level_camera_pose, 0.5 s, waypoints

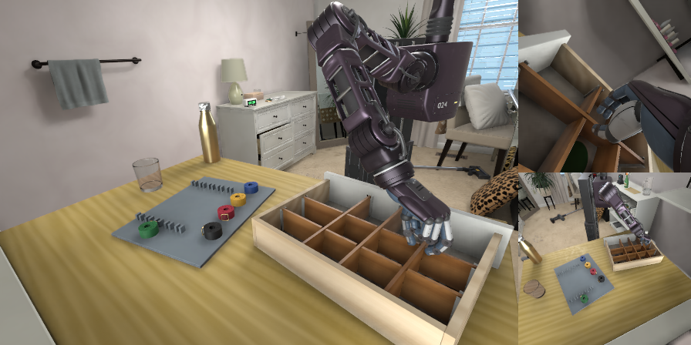R 263 308 370, 0 100 -8, 65 -6 -76, 17, tips 13 25 104, 20 54 105, 5 54 105, -9 34 54, -18 33 48. Base. Camera 391, -3 39 92, 100 7 0
R566577342500600492565494424017t500500500i500500500m500500500r500500500l500500500 B500500500

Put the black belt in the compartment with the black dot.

R566564343500600492565494424017r500500501l500500501
